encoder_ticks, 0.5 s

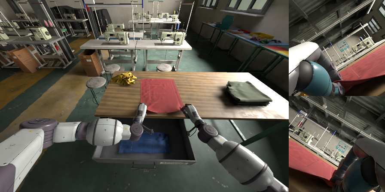R joints 11 49 -19 113 -42 -22 86, 659 -314 839, 70 10 -71, 70 10 71, 0, tips 17 50 152, 29 59 154, 4 60 155. L joints 72 36 -100 111 -39 -76 105, 674 4 837, 72 -9 -69, -69 9 -72, 0, tips 24 -50 154, 30 -65 155, 10 -60 154. Torso joints 501. Base. Head 0 45. Camera 183 0 1471, 71 0 -71, 0 -100 0
2176,2605,1832,3337,1572,1800,3021,0,17,50,152,29,59,154,4,60,155,2868,2461,913,3313,1603,1189,3244,0,24,-50,154,30,-65,155,10,-60,154,501,0,0,2048,2048,2560

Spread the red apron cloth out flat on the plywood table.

2175,2609,1832,3342,1576,1796,3020,2,22,40,152,30,75,155,4,77,155,2869,2462,915,3317,1606,1188,3240,1,22,-41,152,30,-78,155,6,-77,154,501,0,0,2048,2048,2560
